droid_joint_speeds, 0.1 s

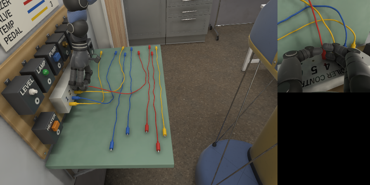R joints 92 32 -105 92 -59 1 68, 862 -84 893, 14 25 -96, 13 95 27, 2, tips 0 -15 158, 15 5 159, -15 15 161. Torso joints 738. Base. Camera 534 523 1410, 10 -73 -67, -99 -4 -9

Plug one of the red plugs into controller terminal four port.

[0.00, 0.02, 0.00, 0.01, 0.00, -0.01, -0.01, 0.87, 0.000, -0.030, 0.005, 0.000, 0.038, 0.001, 0.000, 0.021, 0.005, 0.000, 0.000, 0.000, 0.00]
